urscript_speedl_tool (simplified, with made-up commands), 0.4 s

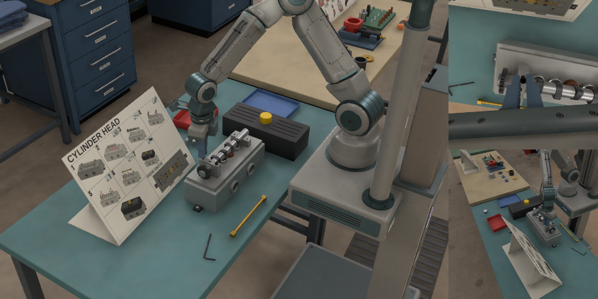R -66 979 1243, 0 100 0, 29 0 96, 9. Camera 1144, 0 61 79, 100 0 0

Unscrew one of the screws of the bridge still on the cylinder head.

speedl(in_tool([0.001, -0.001, -0.003, 0.00, -0.01, -0.34]), a=5)
rq_move(255)
